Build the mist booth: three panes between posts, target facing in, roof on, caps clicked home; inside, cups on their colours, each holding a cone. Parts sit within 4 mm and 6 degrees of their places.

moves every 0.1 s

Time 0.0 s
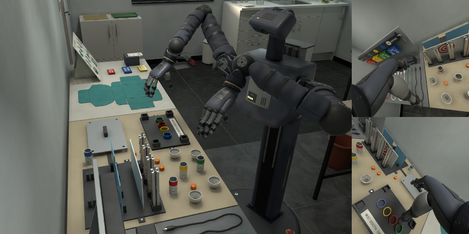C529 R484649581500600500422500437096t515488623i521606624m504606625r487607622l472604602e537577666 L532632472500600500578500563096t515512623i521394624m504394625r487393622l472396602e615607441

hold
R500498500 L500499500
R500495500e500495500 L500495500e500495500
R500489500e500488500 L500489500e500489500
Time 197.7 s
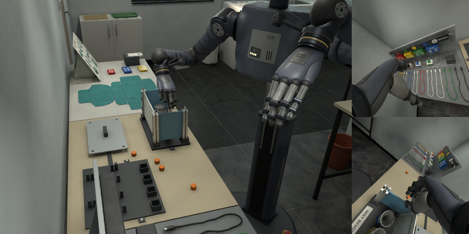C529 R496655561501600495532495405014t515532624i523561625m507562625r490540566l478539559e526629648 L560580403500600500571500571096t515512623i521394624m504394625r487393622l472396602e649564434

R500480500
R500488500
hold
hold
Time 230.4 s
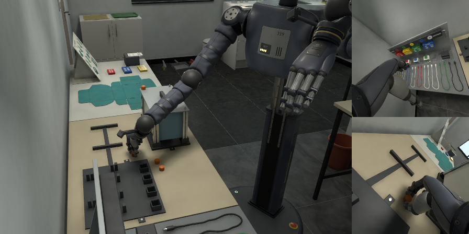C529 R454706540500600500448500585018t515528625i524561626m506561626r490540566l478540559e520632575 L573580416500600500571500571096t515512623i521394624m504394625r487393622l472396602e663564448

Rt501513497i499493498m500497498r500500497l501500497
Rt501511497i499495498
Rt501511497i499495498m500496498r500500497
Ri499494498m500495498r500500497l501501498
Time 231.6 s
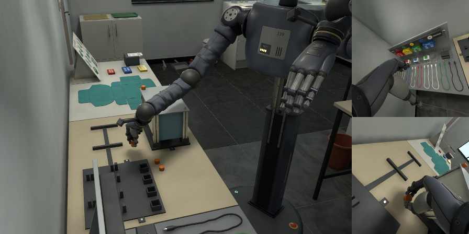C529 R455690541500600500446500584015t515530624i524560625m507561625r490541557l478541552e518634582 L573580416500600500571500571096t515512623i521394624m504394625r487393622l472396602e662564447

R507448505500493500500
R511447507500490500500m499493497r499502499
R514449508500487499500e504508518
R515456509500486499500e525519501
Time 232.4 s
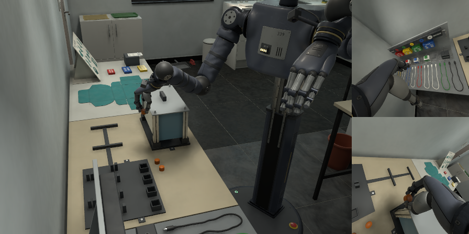C529 R468655549500600499417501555015t516530624i524560626m506560625r490543556l478542551e531645591 L573580416500600500571500571096t515512623i521394624m504394625r487393622l472396602e662564447

R520484514501481500500e514510517
R519490514501482500500e511509522
R519495512500482500500
R516501509500485500500
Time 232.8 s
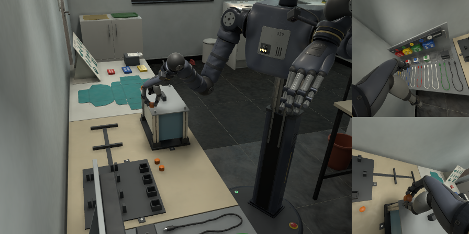C529 R476651555500600500405500531015t516530624i524560626m506560625r490543556l478542551e537649600 L573580416500600500571500571096t515512623i521394624m504394625r487393622l472396602e662564447

R511509507500490500500t500513496m500494498
R505510504500495499500
R501506502
R500502500500500500500
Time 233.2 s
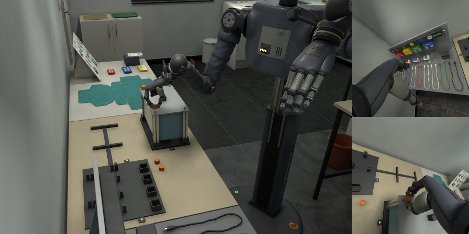C529 R478654557501600500403500524015t515530624i524560625m506561625r490543556l478542551e540651605 L573580416500600500571500571096t515512623i521394624m504394625r487393622l472396602e662564447

hold
hold
hold
R501503500
R501506499
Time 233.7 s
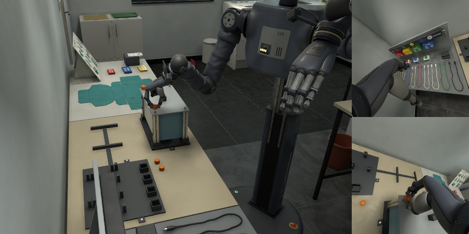C529 R479655556500600500403500524015t515530624i524560625m506561625r490543556l478542551e541651605 L573580416500600500571500571096t515512623i521394624m504394625r487393622l472396602e663564448

R501508499
R501508500
R500508500
R500507500
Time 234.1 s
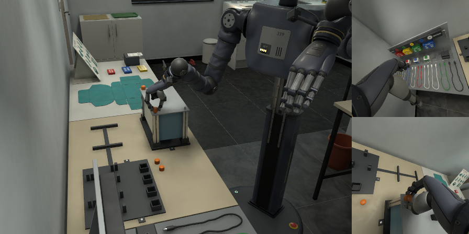C529 R479658556500600500403500524015t514530624i524560625m506561625r490543556l478542551e543652606 L573580416500600500571500571096t515512623i521394624m504394625r487393622l472396602e662564447

R500504500
hold
hold
Rt502510497i499495498m500495497
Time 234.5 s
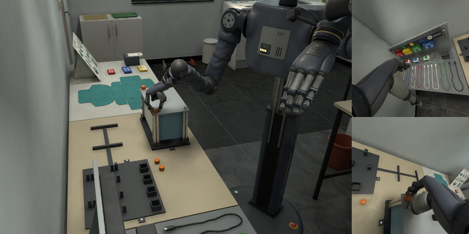C529 R479659556500600500403500524015t514530624i524560625m506561625r490543556l478542551e543652607 L573580416500600500571500571096t515512623i521394624m504394625r487393622l472396602e662564447

Rt501503499i500498499m500498499
Rt500499500i500501500m500501500
Rt500498500i500502500m500502500
Rt500497500i500503500m500504500
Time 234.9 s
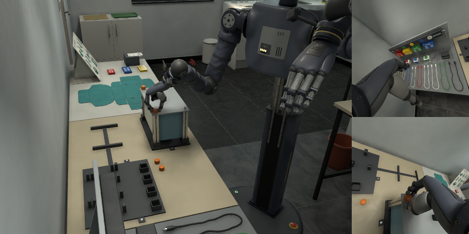C529 R479659556500600500403500524019t514528624i524562626m506562625r490543556l478542551e543652607 L573580416500600500571500571096t515512623i521394624m504394625r487393622l472396602e662564447

Rt500497500i500503500
Rt500498500i500504500m500504500r500500501l500500501
Rt500501500i500504500r500498504l501498503
Rt500501500r500499503l501497504
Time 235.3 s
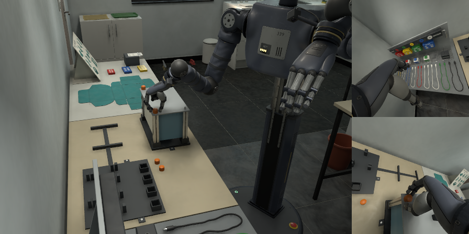C529 R479659556500600500403500524025t514526624i524566625m506567625r490542557l478542552e543652607 L573580416500600500571500571096t515512623i521394624m504394625r487393622l472396602e663564448

Ri500501500r500498506l500499504
Rl500500502
Rr500500504l500500502
Rr500500502
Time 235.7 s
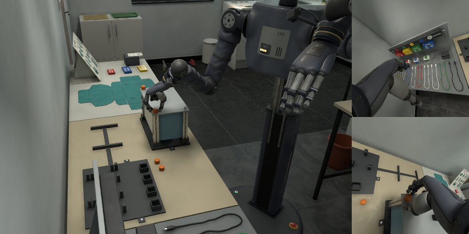C529 R479659556500600500403500524025t514527624i524567625m506567625r490541563l478540557e543652607 L573580416500600500571500571096t515512623i521394624m504394625r487393622l472396602e663564448

R500499500t501496500i500504500m500504500r500500502l500500502
R500493500r500500502
R500485499m500503500l501500502
R501479496500498500500
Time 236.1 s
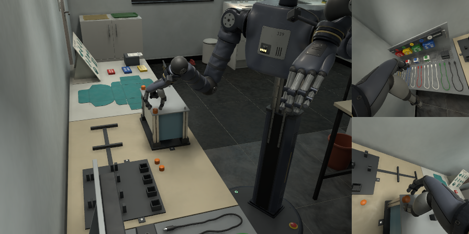C529 R479655556500600500403500524033t515523624i524571625m506571625r490541566l478540559e542652605 L573580416500600500571500571096t515512623i521394624m504394625r487393622l472396602e662564447

R502479490500496500500
R504490478500492500500l500499501
R506505468500489500500
R507518463500487500500e502500493
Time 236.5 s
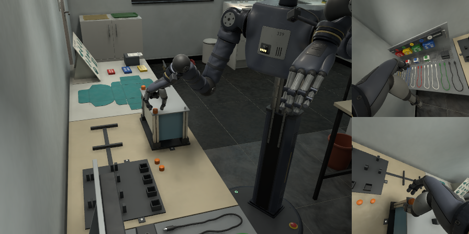C529 R481653545500600500401500511033t515523624i524571625m506571625r490541566l478539560e539650600 L573580416500600500571500571096t515512623i521394624m504394625r487393622l472396602e662564447

R507527461500486500500e502501497
R506532462499486500500e496499503
R506535464499487500500e496499503
R506537467499488500500e495498503
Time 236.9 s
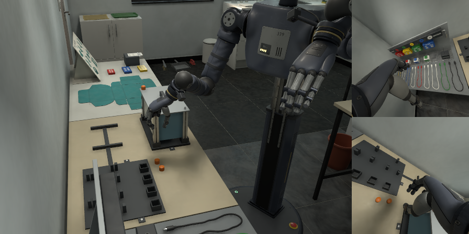C529 R484667529500600501400500490033t515523624i524571625m506571625r490541566l478539560e538650600 L573580416500600500571500571096t515512623i521394624m504394625r487393622l472396602e662564447

R506539469499489500500e493497503
R505542472499490500500e497498500
R505544475499491500500
R504544480499493500500
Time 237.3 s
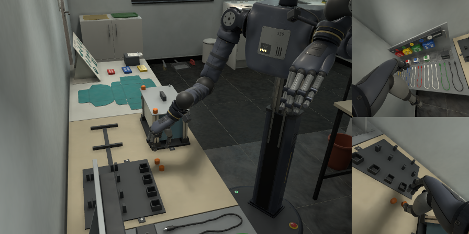C529 R487686517500600500403500476033t515523624i524571625m506571625r490541566l478539560e537649599 L573580416500600500571500571096t515512623i521394624m504394625r487393622l472396602e663564448

R503542486499495500500e495498499
R501535493e491497503
R499525499
R500514501
